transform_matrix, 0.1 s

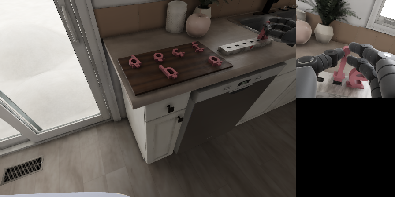R 1103 -271 116, 73 68 2, 66 -72 21, 5, tips 0 -14 176, 15 15 178, -15 13 177. Base. Head 22 47. Camera 130 24 402, 63 26 -73, 37 -93 -1
matrix: -0.153 0.661 0.734 1.103 0.139 -0.721 0.679 -0.271 0.978 0.206 0.019 0.116; gripper: 0.005; thumb: 0.000 -0.014 0.176; index: 0.015 0.015 0.178; middle: -0.015 0.013 0.177
base: 0.000 0.000 0.000
head: 0.383 0.819

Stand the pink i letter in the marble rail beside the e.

matrix: -0.159 0.654 0.740 1.105 0.136 -0.727 0.673 -0.272 0.978 0.208 0.027 0.114; gripper: 0.000; thumb: 0.000 -0.007 0.173; index: 0.015 0.007 0.175; middle: -0.015 0.010 0.176
